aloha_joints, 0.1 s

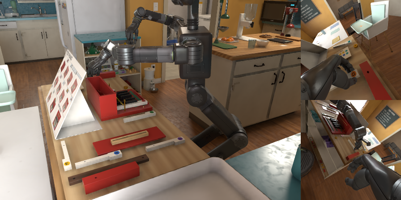R joints 143 80 -122 106 125 -74 -37, 398 -339 1073, 0 0 -100, 47 88 0, 22, tips 15 29 124, 23 66 126, 6 65 126, -10 40 66, -21 39 60. L joints 90 0 -92 66 49 -84 105, 613 -50 910, 10 -15 -98, -84 -54 0, 19, tips 16 -29 125, 21 -63 126, 5 -63 125, -10 -40 66, -21 -39 59. Torso joints 263. Base. Camera 153 1370 1416, 6 -90 -42, -100 -7 1
[1.574, 0.008, -1.608, 1.157, 0.860, -1.471, 1.837, 0.19, 0.016, -0.029, 0.125, 0.021, -0.063, 0.126, 0.005, -0.063, 0.125, -0.010, -0.040, 0.066, -0.021, -0.039, 0.059, 2.492, 1.388, -2.121, 1.842, 2.174, -1.290, -0.653, 0.23, 0.015, 0.029, 0.124, 0.023, 0.066, 0.126, 0.006, 0.065, 0.126, -0.010, 0.040, 0.066, -0.021, 0.039, 0.060, 0.263, 0.000, 0.000, 0.000]

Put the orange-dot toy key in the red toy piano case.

[1.622, 0.133, -1.573, 1.427, 0.890, -1.548, 1.852, 0.04, 0.017, -0.049, 0.119, 0.021, -0.053, 0.123, 0.004, -0.054, 0.121, -0.010, -0.041, 0.066, -0.021, -0.039, 0.059, 2.492, 1.389, -2.121, 1.843, 2.173, -1.289, -0.652, 0.23, 0.015, 0.028, 0.125, 0.023, 0.066, 0.126, 0.006, 0.065, 0.125, -0.010, 0.040, 0.066, -0.021, 0.039, 0.060, 0.263, 0.000, 0.000, 0.000]
